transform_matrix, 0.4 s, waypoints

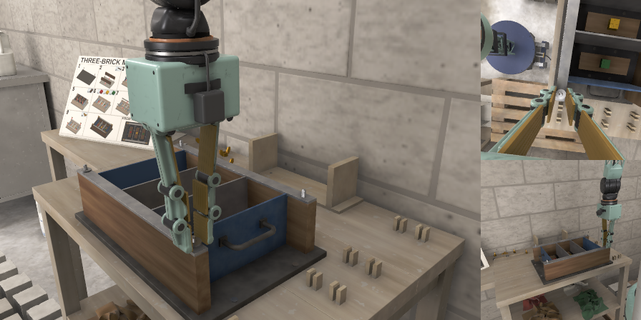R 499 -196 144, 0 0 -100, 100 -10 0, 23. Base. Camera 164 -610 448, 68 65 -35, 69 -73 -2
matrix: 0.099 0.995 -0.003 0.499 0.995 -0.099 0.001 -0.196 0.001 -0.003 -1.000 0.144; gripper: 0.023
base: 0.000 0.000 0.000

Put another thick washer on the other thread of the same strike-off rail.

matrix: 0.101 0.995 -0.002 0.499 0.995 -0.101 0.000 -0.196 0.000 -0.002 -1.000 0.144; gripper: 0.038
